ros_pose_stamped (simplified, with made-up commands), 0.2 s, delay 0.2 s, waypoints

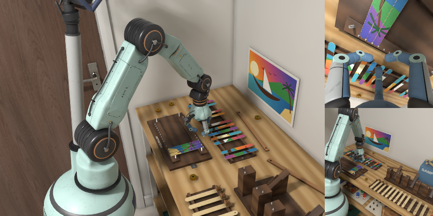R 396 156 834, -1 0 -100, -2 100 0, 30, tips 0 -23 133, 20 11 132, -20 12 132. Base. Camera -3 -901 1691, 19 82 -54, 95 -28 -10
pose: {position: {x: 0.3957, y: 0.1562, z: 0.8337}, orientation: {x: 0.010, y: -1.000, z: -0.002, w: 0.003}}
gripper: {position: 0.0300}
thumb: {thumb_x: 0.0000, thumb_y: -0.0229, thumb_z: 0.1328}
index: {index_x: 0.0199, index_y: 0.0114, index_z: 0.1325}
middle: {middle_x: -0.0200, middle_y: 0.0115, middle_z: 0.1325}
base: {forward: 0.0000, left: 0.0000, turn_left: 0.000}

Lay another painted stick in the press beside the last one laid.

pose: {position: {x: 0.4837, y: 0.1721, z: 0.8337}, orientation: {x: 0.006, y: -1.000, z: -0.002, w: 0.000}}
gripper: {position: 0.0301}
thumb: {thumb_x: 0.0000, thumb_y: -0.0230, thumb_z: 0.1331}
index: {index_x: 0.0204, index_y: 0.0114, index_z: 0.1329}
middle: {middle_x: -0.0206, middle_y: 0.0121, middle_z: 0.1329}
base: {forward: -0.0006, left: -0.0002, turn_left: 0.000}
